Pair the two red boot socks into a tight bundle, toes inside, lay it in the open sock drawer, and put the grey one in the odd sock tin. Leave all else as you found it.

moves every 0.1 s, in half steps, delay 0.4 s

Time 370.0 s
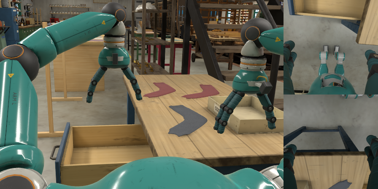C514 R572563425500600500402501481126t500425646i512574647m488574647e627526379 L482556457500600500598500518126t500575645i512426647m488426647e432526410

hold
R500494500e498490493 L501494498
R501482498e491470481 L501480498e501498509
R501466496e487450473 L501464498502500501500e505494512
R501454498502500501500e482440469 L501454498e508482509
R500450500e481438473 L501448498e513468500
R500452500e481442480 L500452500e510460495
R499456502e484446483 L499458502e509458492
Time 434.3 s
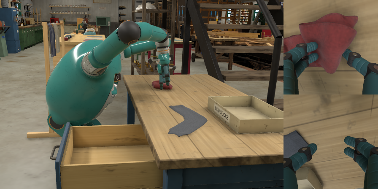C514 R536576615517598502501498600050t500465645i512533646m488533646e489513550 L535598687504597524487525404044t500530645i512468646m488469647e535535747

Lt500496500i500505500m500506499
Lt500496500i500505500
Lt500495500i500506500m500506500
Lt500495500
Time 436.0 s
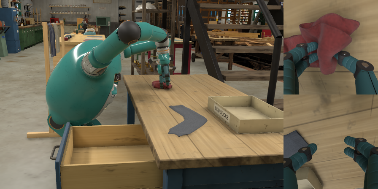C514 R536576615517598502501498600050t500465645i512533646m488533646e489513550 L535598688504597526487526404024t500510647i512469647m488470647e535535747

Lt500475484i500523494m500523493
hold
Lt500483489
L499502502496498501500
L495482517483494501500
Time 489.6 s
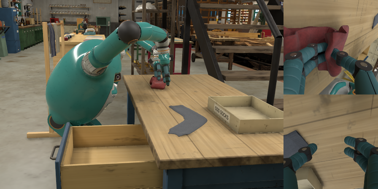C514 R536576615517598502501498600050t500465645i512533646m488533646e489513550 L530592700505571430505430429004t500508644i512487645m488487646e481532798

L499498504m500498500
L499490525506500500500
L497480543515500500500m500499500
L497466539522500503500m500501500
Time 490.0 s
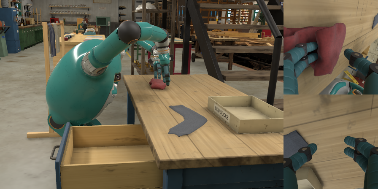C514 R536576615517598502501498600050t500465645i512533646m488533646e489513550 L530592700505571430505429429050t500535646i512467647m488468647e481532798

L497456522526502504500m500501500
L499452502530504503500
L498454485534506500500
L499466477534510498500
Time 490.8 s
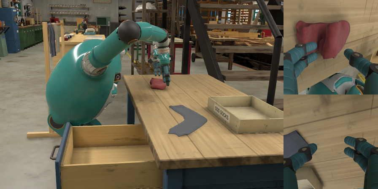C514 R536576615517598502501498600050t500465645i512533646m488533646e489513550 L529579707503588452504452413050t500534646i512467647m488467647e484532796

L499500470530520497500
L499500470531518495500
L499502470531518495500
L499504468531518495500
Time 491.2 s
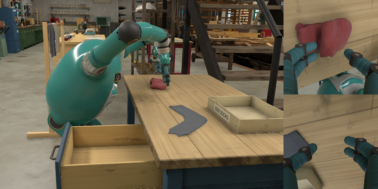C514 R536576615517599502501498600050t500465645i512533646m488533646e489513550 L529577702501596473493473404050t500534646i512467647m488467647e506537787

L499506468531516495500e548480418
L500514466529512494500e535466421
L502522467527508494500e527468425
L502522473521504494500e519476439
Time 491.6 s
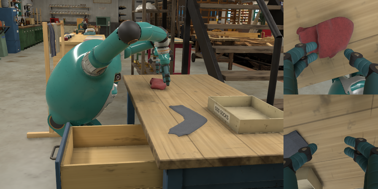C514 R536576615517599502501498600050t500465645i512533646m488533646e489513550 L529577696501600496478497402050t500534646i512467647m488467647e523537770

L501516484512500495500e508482459
L500508492505500497500
hold
hold
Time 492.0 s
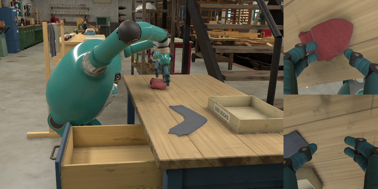C514 R536576615517599502501498600050t500465645i512533646m488533646e489513550 L529580689506598518470519407050t500534646i512467647m488467647e532531752

L502534488e502496488
L503568478e510510476
L503570478
L501558484
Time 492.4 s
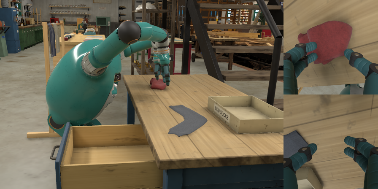C514 R536576615517598502501498600050t500465645i512533646m488533646e489513550 L530582687508597524470526408050t500534646i512467647m488467647e534529746

L500538492
L501522498500500500500
hold
hold
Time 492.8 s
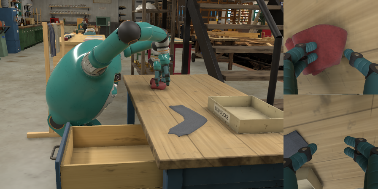C514 R536576615517598502501498600050t500465645i512533646m488533646e489513550 L530593683508597524469526408050t500534646i512467647m488467647e535532743

Lt500503501
hold
Lt500497501i500504500m500504500
Lt500496500i500505500m500505500
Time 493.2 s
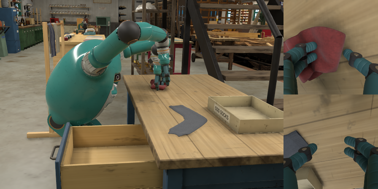C514 R536575615517598502501498600050t500465645i512533646m488533646e489513550 L530598682508597524469525408049t500532645i512467647m488466647e537535741

Lt500496500i500505500
Lt500495500i500505500m500505500
Li500505500m500505500
Lt500496501i500505500m500505500
L499506502t500496501i500505500m500505500
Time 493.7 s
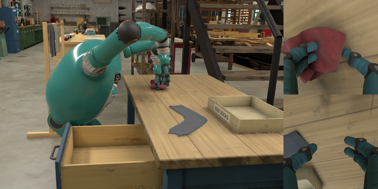C514 R536576615517598502501498600050t500465645i512533646m488533646e489513550 L530598681508597523469525408044t500530645i512470647m488468647e537535741

Lt500496500i500505500m500505500
Lt500495500i500505500m500505500
Lt500495500i500505500m500506500
Lt500495500i500505500
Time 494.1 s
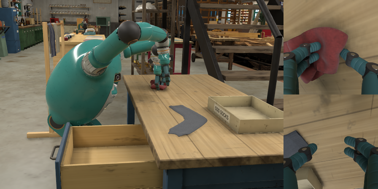C514 R536576615517598502501498600050t500465645i512533646m488533646e489513550 L530598682508597524469525408036t500525645i512475647m488471647e537535741

Lt500495500i500506500m500506500
Lt500495500i500506499m500501499
Lt500495500i500506499
Lt500495500i500506499
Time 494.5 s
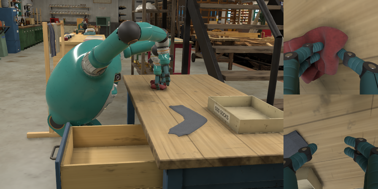C514 R536576615517598502501498600050t500465645i512533646m488533646e489513550 L530598682508597524469526408027t500520645i512479647m488472647e537535741

Lt500495500i500506500
Lt500495500i500506500m500500501
Lt500495500i500507499
Lt500494500i500503499
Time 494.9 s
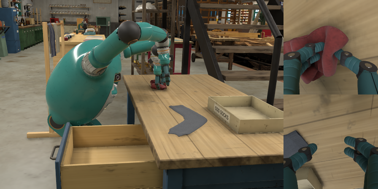C514 R536576615517598502501498600050t500465645i512533646m488533646e489513550 L530598682508597525469526408020t500514646i512483647m488472646e537535741

Lt500494500
Lt500493500
Lt500497498i500505498m500502499
Lt500488494i500513496m500510498
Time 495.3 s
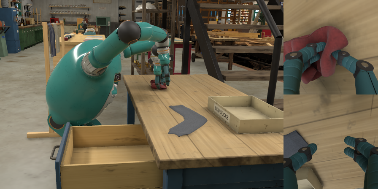C514 R536575615517598502501498600050t500465645i512533646m488533646e489513550 L530598682508597525469526408015t500510646i512484648m488472647e537535741

Lt500479488i500521492m500518495
Lt500474484i500525489m500522494
Lt500477485i500525489m500518494
L499500504496498501500
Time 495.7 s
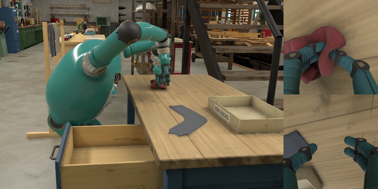C514 R536576615517598502501498600050t500465645i512533646m488533646e489513550 L530598682508597525469526408011t500506646i512484648m488472647e537535741

L498480520485494502500t500477485
L497458537472488504500
L497452545465486506500
L497456543465486506500
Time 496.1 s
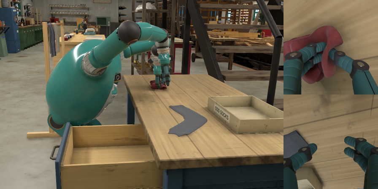C514 R536576615517598502501498600050t500465645i512533646m488533646e489513550 L530598682508597524470526408003t500502645i512485647m488480645e537535741

L496466541465486504500
L496472541465486504500
L497480543467486505500e410494596
L497486545465486504500e398496588
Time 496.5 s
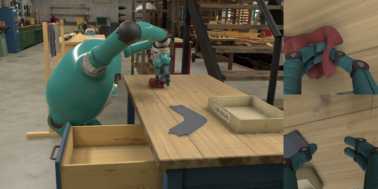C514 R536575616517598502501498600050t500465645i512533646m488533646e489513550 L530590689505600504477505403003t500502645i512485647m488481645e530533758

L496496547465486504500
L497510551465486506500
L498518556465486506500
L495522557465486504500
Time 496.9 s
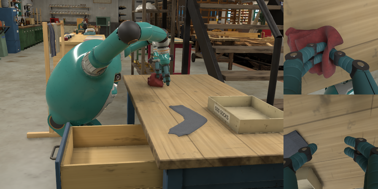C514 R536575615517598502501498600050t500465645i512533646m488533646e489513550 L529585698503598478488479403002t500503645i512485647m488481644e513533780

L496522553468486503500
L497520549470486503500
L499514537477490501500
L501510525485494502500
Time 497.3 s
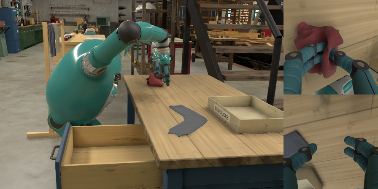C514 R536576615517598502501498600050t500465645i512533646m488533646e489513550 L528587709503589454499454411002t500503645i512485647m488481644e486532796

L500506513
hold
L500502500500500500500
L500500500
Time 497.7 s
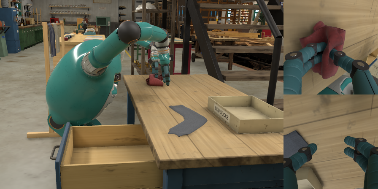C514 R536575615517598502501498600050t500465645i512533646m488533646e489513550 L527590717506578438506438422002t500503645i512485647m488482644e466529799

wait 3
Rt500494500i500506500m500506500 Lt500478486i500523490m500512496
Rt500486500i500515500m500514500 Lt500493494i500511495m500505499
Rt500478500i500522500m500522500 Lt500517500i500493499m500493502
Rt500474500i500526500m500526500 Lt500524501i500482500m500486503
Rt500473500i500527500m500527500 Lt500531501i500479500m500484502
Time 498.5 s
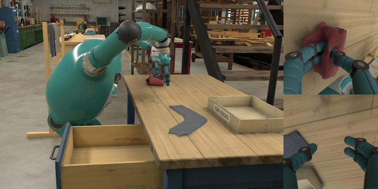C514 R536576615517598502501498600050t500465645i512533646m488533646e489513550 L527591719506577436508436424002t500503645i512485647m488482644e464529799

Ri500516501m500516501 Lt500521500i500485500m500490500
Ri500511499m500511499 Lt500510500i500494500m500495500
Rt500496499 Lt500501500
Lt500499500m500498500
